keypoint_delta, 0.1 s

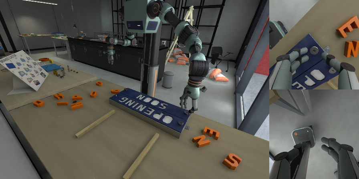R -255 373 1351, 0 100 0, -48 0 88, 38, tips 0 -28 145, 12 27 146, -12 27 146. L 296 396 538, 0 100 1, 17 1 -98, 36, tips 0 29 145, 12 -26 147, -12 -22 146. Base. Camera 479, 1 46 89, 100 -3 0

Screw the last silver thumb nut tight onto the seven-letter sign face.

R500500500t500500500i500500500m500500500 L500481502501500493499501502t500499500i500498500m500494500 B500500500
